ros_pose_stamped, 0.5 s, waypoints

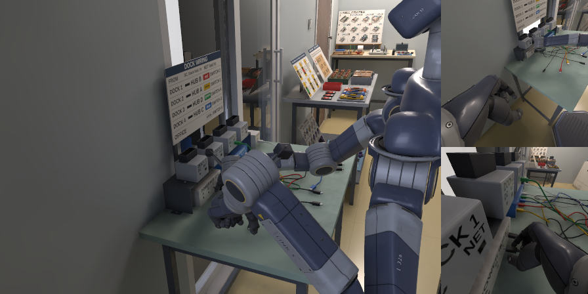R 688 -217 31, 56 -5 -83, -9 -100 0, 7, tips 14 31 124, 15 64 126, 7 43 71, -10 41 65, -22 40 57. L 364 302 273, -16 -34 -93, -91 42 0, 14, tips 15 -26 124, 16 -68 126, 6 -43 74, -10 -41 66, -21 -39 59. Base. Camera 119 891 714, 41 -83 -38, -90 -42 -6
right_pose: {position: {x: 0.6883, y: -0.2169, z: 0.0315}, orientation: {x: 0.955, y: -0.042, z: 0.293, w: 0.014}}
right_gripper: {position: 0.0072}
right_thumb: {thumb_x: 0.0145, thumb_y: 0.0313, thumb_z: 0.1239}
right_index: {index_x: 0.0150, index_y: 0.0639, index_z: 0.1259}
right_middle: {middle_x: 0.0066, middle_y: 0.0432, middle_z: 0.0710}
right_ring: {ring_x: -0.0097, ring_y: 0.0407, ring_z: 0.0646}
right_little: {little_x: -0.0219, little_y: 0.0398, little_z: 0.0570}
left_pose: {position: {x: 0.3637, y: 0.3017, z: 0.2732}, orientation: {x: 0.528, y: -0.827, z: 0.104, w: 0.161}}
left_gripper: {position: 0.0141}
left_thumb: {thumb_x: 0.0145, thumb_y: -0.0265, thumb_z: 0.1242}
left_index: {index_x: 0.0155, index_y: -0.0679, index_z: 0.1258}
left_middle: {middle_x: 0.0060, middle_y: -0.0433, middle_z: 0.0743}
left_ring: {ring_x: -0.0097, ring_y: -0.0406, ring_z: 0.0656}
left_little: {little_x: -0.0210, little_y: -0.0394, little_z: 0.0593}
base: {forward: 0.0000, left: 0.0000, turn_left: 0.000}

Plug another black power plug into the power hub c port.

right_pose: {position: {x: 0.6846, y: -0.2179, z: 0.0284}, orientation: {x: 0.951, y: -0.070, z: 0.299, w: 0.025}}
right_gripper: {position: 0.0056}
right_thumb: {thumb_x: 0.0150, thumb_y: 0.0327, thumb_z: 0.1245}
right_index: {index_x: 0.0155, index_y: 0.0601, index_z: 0.1258}
right_middle: {middle_x: 0.0066, middle_y: 0.0431, middle_z: 0.0736}
right_ring: {ring_x: -0.0097, ring_y: 0.0407, ring_z: 0.0658}
right_little: {little_x: -0.0210, little_y: 0.0389, little_z: 0.0597}
left_pose: {position: {x: 0.3638, y: 0.3019, z: 0.2731}, orientation: {x: 0.528, y: -0.827, z: 0.104, w: 0.160}}
left_thumb: {thumb_x: 0.0147, thumb_y: -0.0268, thumb_z: 0.1242}
left_index: {index_x: 0.0154, index_y: -0.0681, index_z: 0.1258}
left_middle: {middle_x: 0.0059, middle_y: -0.0435, middle_z: 0.0740}
left_ring: {ring_x: -0.0097, ring_y: -0.0406, ring_z: 0.0655}
left_little: {little_x: -0.0208, little_y: -0.0394, little_z: 0.0594}
